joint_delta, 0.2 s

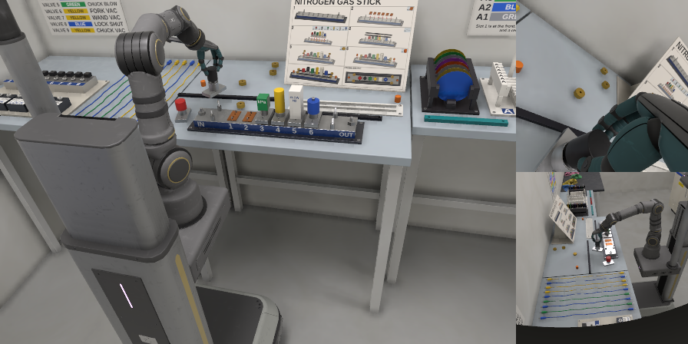R joints 26 0 38 102 -28 51 50, 500 39 991, 0 0 -100, 90 -43 0, 28, tips 13 17 105, 17 58 106, 3 58 105. Torso joints 427. Base. Camera -613 -476 1509, 74 27 -62, 27 -96 -9

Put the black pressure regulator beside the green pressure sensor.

R527370358573762455120485t502518496i499488496m500495498 B500500500
